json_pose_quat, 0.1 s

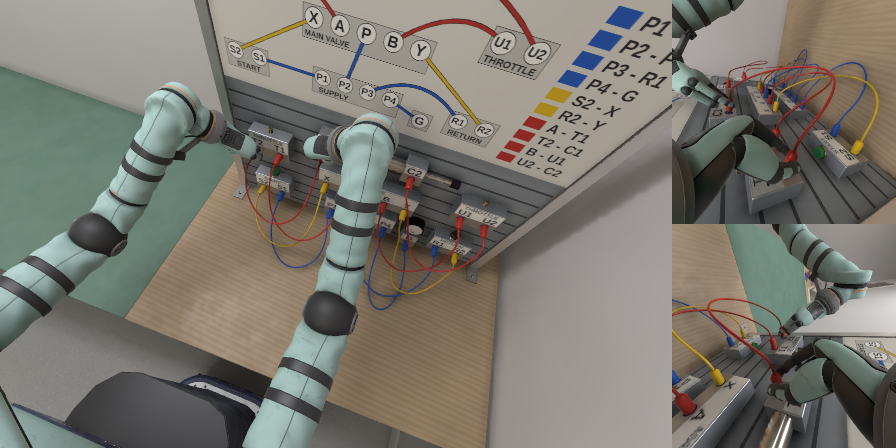R 687 -126 309, 56 -2 -83, -4 100 -5, 3, tips 15 30 105, 17 54 107, 6 37 53. L 687 43 239, 54 5 -84, -1 100 5, 4, tips 14 -28 105, 13 -52 106, 6 -38 53. Base. Camera 258 -248 809, 50 8 -86, 33 -94 11
{"right": {"position": [0.687, -0.126, 0.309], "rotation": [0.291, -0.025, 0.956, -0.018], "gripper": 0.003, "thumb": [0.015, 0.030, 0.105], "index": [0.017, 0.054, 0.107], "middle": [0.006, 0.037, 0.053]}, "left": {"position": [0.687, 0.043, 0.239], "rotation": [0.282, 0.002, 0.959, 0.026], "gripper": 0.004, "thumb": [0.014, -0.028, 0.105], "index": [0.013, -0.052, 0.106], "middle": [0.006, -0.038, 0.053]}, "base": [0.000, 0.000, 0.000]}

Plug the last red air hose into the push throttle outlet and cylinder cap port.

{"right": {"position": [0.674, -0.124, 0.307], "gripper": 0.005, "thumb": [0.016, 0.028, 0.104], "index": [0.016, 0.056, 0.106], "middle": [0.006, 0.038, 0.053]}, "left": {"position": [0.672, 0.042, 0.236], "gripper": 0.006, "thumb": [0.014, -0.027, 0.105], "index": [0.013, -0.053, 0.106], "middle": [0.006, -0.038, 0.054]}}
